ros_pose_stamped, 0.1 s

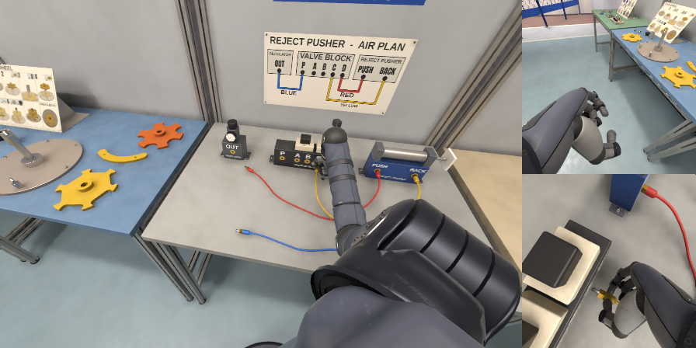R 417 -628 37, 61 11 -78, -64 -52 -57, 2, tips 19 34 106, 19 57 108, 7 45 63, -10 44 55, -22 42 50. L 438 384 238, 28 -52 -81, -82 -57 8, 14, tips 17 -26 107, 17 -68 108, 7 -43 74, -10 -40 66, -21 -39 60. Base. Head -42 45. Camera 110 -54 635, 52 -47 -71, -67 -74 0
right_pose: {position: {x: 0.4171, y: -0.6276, z: 0.0365}, orientation: {x: -0.832, y: 0.447, z: -0.256, w: 0.204}}
right_gripper: {position: 0.0020}
right_thumb: {thumb_x: 0.0191, thumb_y: 0.0341, thumb_z: 0.1059}
right_index: {index_x: 0.0192, index_y: 0.0575, index_z: 0.1080}
right_middle: {middle_x: 0.0066, middle_y: 0.0448, middle_z: 0.0625}
right_ring: {ring_x: -0.0101, ring_y: 0.0437, ring_z: 0.0551}
right_little: {little_x: -0.0220, little_y: 0.0422, little_z: 0.0504}
left_pose: {position: {x: 0.4375, y: 0.3842, z: 0.2380}, orientation: {x: 0.849, y: -0.427, z: 0.256, w: 0.177}}
left_gripper: {position: 0.0143}
left_thumb: {thumb_x: 0.0170, thumb_y: -0.0261, thumb_z: 0.1068}
left_index: {index_x: 0.0173, index_y: -0.0678, index_z: 0.1077}
left_middle: {middle_x: 0.0066, middle_y: -0.0431, middle_z: 0.0737}
left_ring: {ring_x: -0.0100, ring_y: -0.0399, ring_z: 0.0658}
left_little: {little_x: -0.0212, little_y: -0.0386, little_z: 0.0599}
base: {forward: 0.0000, left: 0.0000, turn_left: 0.000}
head: {pan: -0.736, tilt: 0.790}

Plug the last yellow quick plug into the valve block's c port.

right_pose: {position: {x: 0.4179, y: -0.6281, z: 0.0353}, orientation: {x: -0.832, y: 0.447, z: -0.257, w: 0.204}}
right_gripper: {position: 0.0000}
right_thumb: {thumb_x: 0.0199, thumb_y: 0.0404, thumb_z: 0.1027}
right_index: {index_x: 0.0204, index_y: 0.0494, index_z: 0.1029}
right_middle: {middle_x: 0.0066, middle_y: 0.0447, middle_z: 0.0626}
right_ring: {ring_x: -0.0108, ring_y: 0.0434, ring_z: 0.0553}
right_little: {little_x: -0.0216, little_y: 0.0422, little_z: 0.0505}
left_gripper: {position: 0.0145}
left_thumb: {thumb_x: 0.0170, thumb_y: -0.0259, thumb_z: 0.1070}
left_middle: {middle_x: 0.0066, middle_y: -0.0434, middle_z: 0.0734}
left_ring: {ring_x: -0.0101, ring_y: -0.0398, ring_z: 0.0658}
left_little: {little_x: -0.0209, little_y: -0.0387, little_z: 0.0599}
base: {forward: -0.0001, left: 0.0000, turn_left: 0.000}
head: {pan: -0.734, tilt: 0.790}
